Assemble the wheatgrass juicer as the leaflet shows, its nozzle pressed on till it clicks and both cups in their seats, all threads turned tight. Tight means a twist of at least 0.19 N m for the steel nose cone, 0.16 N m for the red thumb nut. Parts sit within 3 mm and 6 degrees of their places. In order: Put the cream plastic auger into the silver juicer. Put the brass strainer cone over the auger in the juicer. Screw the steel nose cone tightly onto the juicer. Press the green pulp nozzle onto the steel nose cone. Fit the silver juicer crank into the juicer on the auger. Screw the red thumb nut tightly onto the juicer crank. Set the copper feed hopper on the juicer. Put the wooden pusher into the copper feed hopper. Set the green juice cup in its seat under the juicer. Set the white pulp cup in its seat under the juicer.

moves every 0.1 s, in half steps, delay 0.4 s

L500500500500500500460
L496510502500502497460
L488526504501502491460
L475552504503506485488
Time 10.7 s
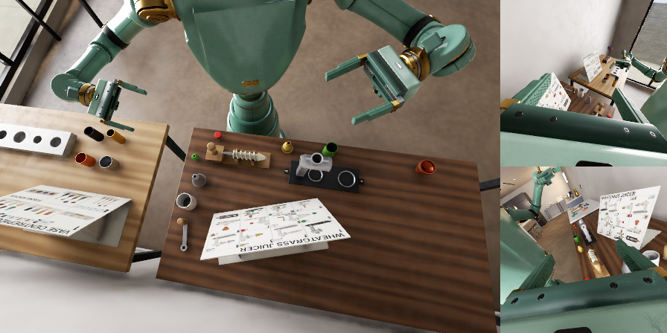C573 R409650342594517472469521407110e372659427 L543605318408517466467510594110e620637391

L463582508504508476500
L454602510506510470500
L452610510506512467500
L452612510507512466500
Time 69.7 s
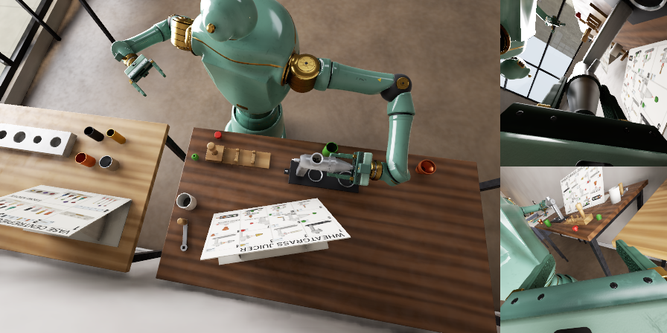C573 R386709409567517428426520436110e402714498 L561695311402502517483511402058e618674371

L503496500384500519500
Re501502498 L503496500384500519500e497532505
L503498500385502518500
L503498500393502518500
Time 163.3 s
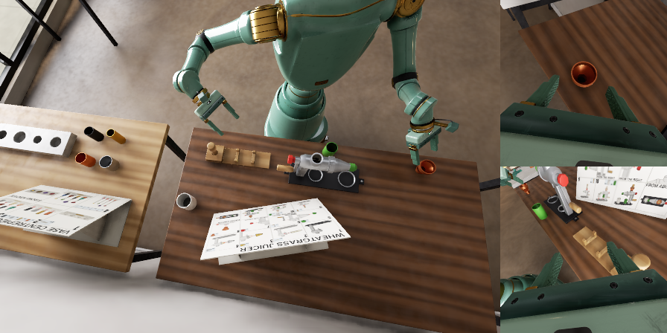C573 R473697351566552446436501423080e446692449 L657713322542571443419501441085e656715409

hold
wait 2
L507508493
L514518483
L522532472
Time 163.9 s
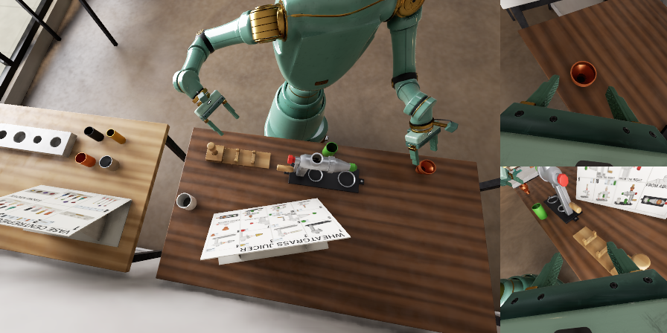C573 R473697351566552446436501423080e446692449 L657713322542571443419501441085e656715409

L527542465
L526542467
L521532473
L514522483498502499500
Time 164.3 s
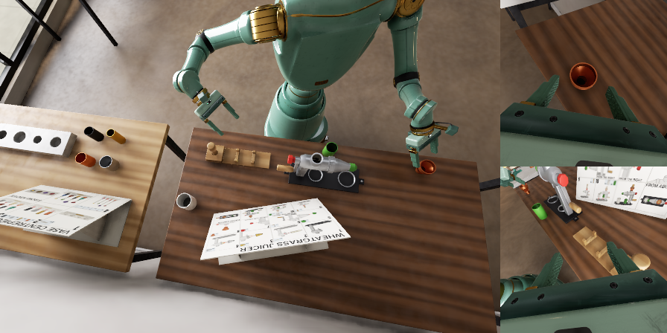C573 R473697351566552446436501423080e446692449 L658716319542571443419501441085e657714409

L508514491
L503506495
hold
hold
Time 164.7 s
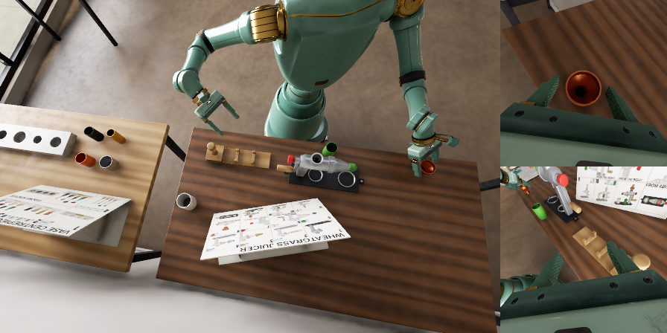C573 R473697351566552446436501423080e446692449 L664725312542571443419502442085e662711409

L499498502500500500460
L500500503500500500460
L500500500500500500460
L500500500500500500460
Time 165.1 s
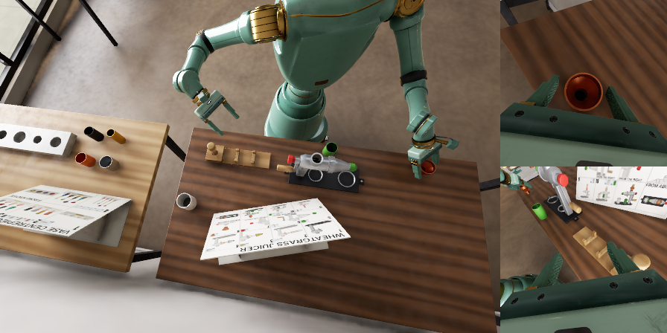C573 R473697351566552446436501423080e446692449 L664725312542570443419502442085e662711409

L500500500500500500490
L500500500500500500490
L502500501500500500490
hold
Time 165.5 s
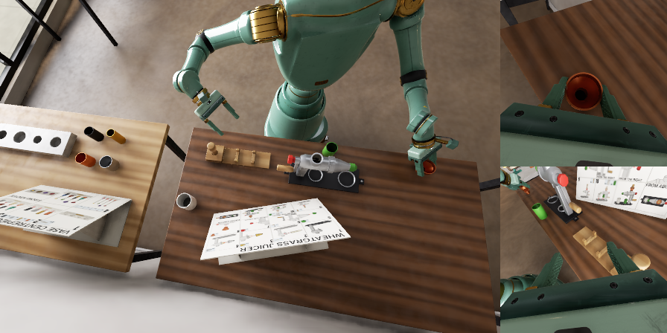C573 R473697351566552446436501423080e446692449 L664725312542570443419502442056e662711409

hold
L500500500
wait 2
L500486500
L497472500
R499498502 L487448501500504500500
L470434498500512500500
L442428496500524500500
L416432495500534500500
L401434495500540500500e470492469
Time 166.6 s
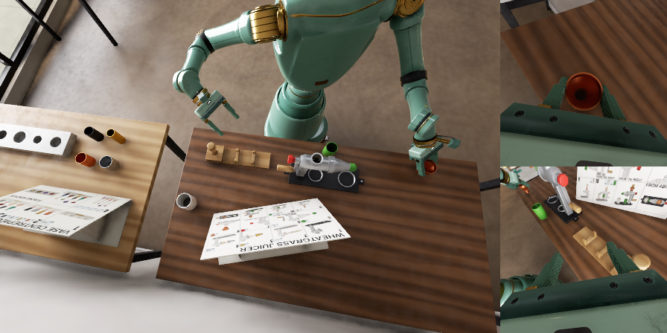C573 R473697351566552446436501423080e446692449 L664722312542570443418502442056e662710407

L394436495500542500500e465490466
L391440495500544500500e465486463
L389444496500544500500e464482460
L386448496502544501500e464480460
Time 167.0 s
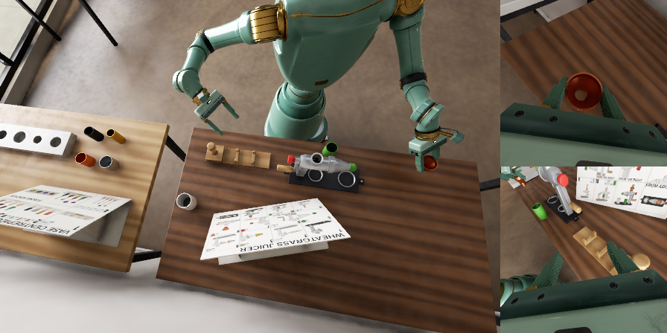C573 R473697351566552446436501423080e446692449 L650707311531570436409502459056e657708401

L385450498500544500500e461476461
L385452498499544502500e460474463
L386452499499544502500e459470461
L386452499500544500500e457464460
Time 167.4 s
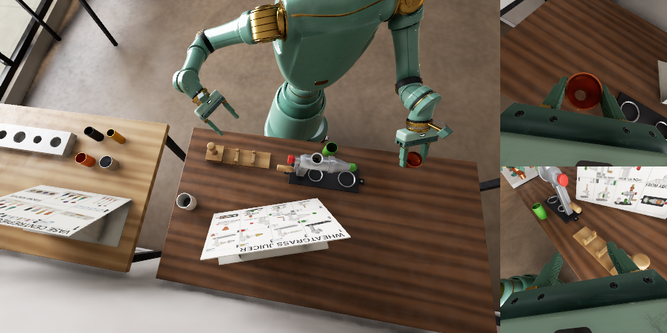C573 R473697351566552446436501423080e446692449 L627695310509571430401502489056e649705393

L385450500500544500500e456460462
L384450502500544503500e453458462
L385452500500544503500e451456466
L385458500499544502500e447456471
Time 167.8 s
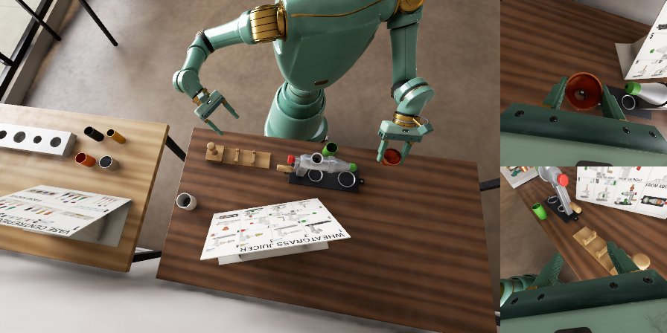C573 R473697351566552446436501423080e446692449 L606686310490571430401502517056e643700387

L381460503499544502500e442454474
L383464504499542502500e443452477
L385468505499542502500e461440475
L403482503499536502500e483442479
